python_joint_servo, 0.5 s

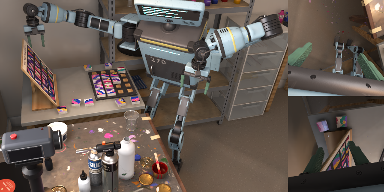R joints 125 97 -73 64 -91 107 102, 309 -752 200, 10 11 -99, -73 68 0, 60. L joints 10 135 39 140 127 -65 65, 324 219 212, 0 -2 -100, 0 -100 2, 110. Torso joints 354. Base. Camera 1560 451 1026, -76 -30 -58, -40 91 5
right.servo_j([2.175, 1.690, -1.275, 1.122, -1.583, 1.865, 1.776])
right.gripper.move(0.060)
left.servo_j([0.180, 2.362, 0.685, 2.437, 2.217, -1.130, 1.136])
left.gripper.move(0.110)
torso.move(0.354)
base.move(0.000, 0.000, 0.000)

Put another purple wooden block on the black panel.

right.servo_j([1.959, 1.555, -1.495, 0.767, -1.278, 1.530, 1.511])
